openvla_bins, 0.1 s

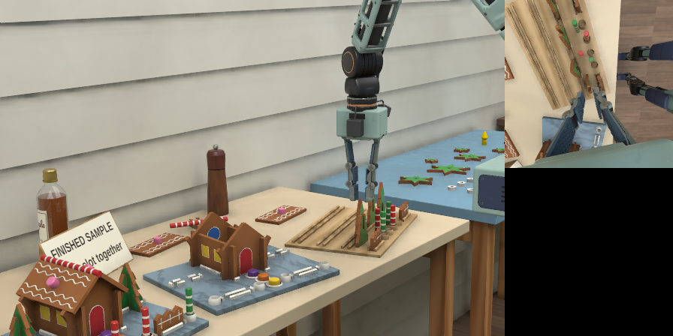R 236 51 1699, 3 98 22, 88 8 -46, 22. Base. Camera 549, -3 -98 -22

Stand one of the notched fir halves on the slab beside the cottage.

128 131 129 128 128 128 40 128 128 128
